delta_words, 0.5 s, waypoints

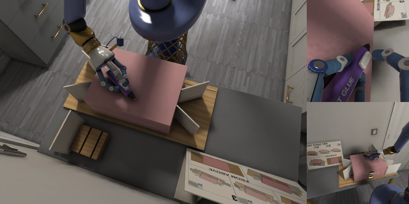R -136 624 317, 59 49 -64, -48 -43 -77, 36, tips 0 -19 147, 30 18 146, -18 15 144. Base. Camera 807, -4 93 36, 100 4 0

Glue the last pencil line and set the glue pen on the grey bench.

R right 18 up 40 away 2 ccw 10 tipleft 1 close 15t500511496i500500500m509487494 B500500500
